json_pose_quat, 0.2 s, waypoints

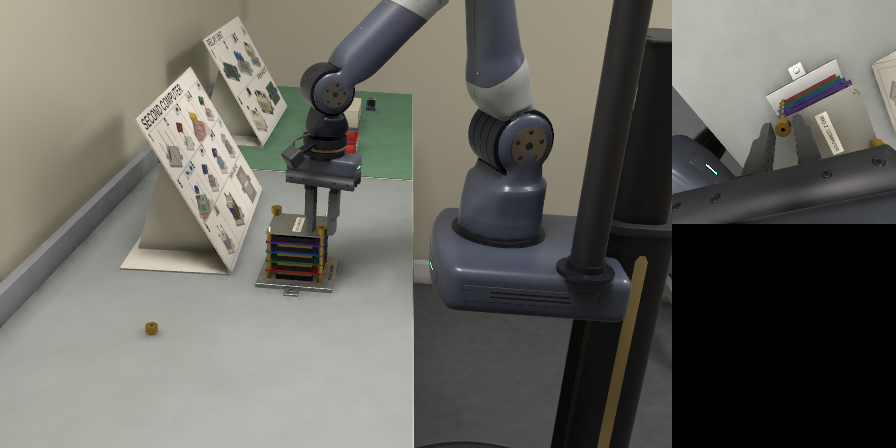R 363 135 111, 0 0 -100, 98 -21 0, 23. Base. Camera 263 1322 605, 6 -92 -38, -100 -8 4
{"arm": {"position": [0.363, 0.135, 0.111], "rotation": [0.000, 0.777, 0.629, 0.001], "gripper": 0.023}, "base": [0.000, 0.000, 0.000]}

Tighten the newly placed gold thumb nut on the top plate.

{"arm": {"position": [0.362, 0.135, 0.110], "rotation": [0.000, 0.588, 0.809, 0.001]}}
